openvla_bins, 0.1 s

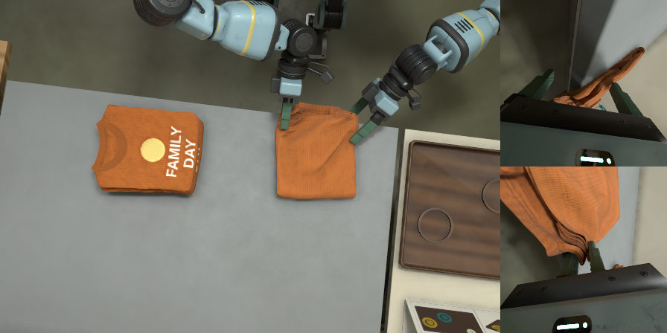R 84 -109 1195, -9 85 52, -7 52 -85, 19. L 258 -100 1225, -59 64 50, -7 57 -82, 105. Base. Camera 2002, 0 -11 -99

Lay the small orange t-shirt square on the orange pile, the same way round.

128 127 129 128 128 128 32 128 129 126 128 128 128 233 128 128 128
